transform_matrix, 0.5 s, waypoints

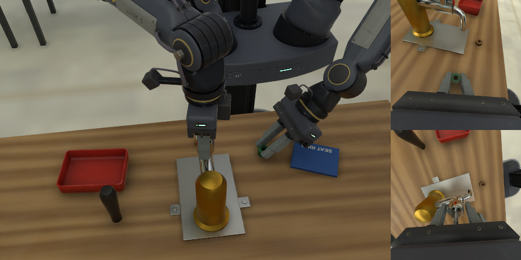R 519 -233 132, 0 1 -100, -97 26 0, 45. L 464 -89 19, 7 -69 -72, -99 -11 0, 22. Camera 973 -305 658, -68 8 -73, 16 99 -4
right matrix: -0.256 -0.967 -0.002 0.519 -0.967 0.256 0.006 -0.233 -0.005 0.004 -1.000 0.132; gripper: 0.045
left matrix: 0.081 -0.994 0.075 0.464 -0.712 -0.110 -0.694 -0.089 0.698 0.003 -0.716 0.019; gripper: 0.022

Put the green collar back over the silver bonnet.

right matrix: 0.645 -0.764 0.005 0.519 -0.764 -0.645 0.003 -0.233 0.001 -0.006 -1.000 0.134
left matrix: 0.087 -0.993 0.083 0.463 -0.711 -0.120 -0.693 -0.089 0.698 0.002 -0.716 0.019; gripper: 0.017
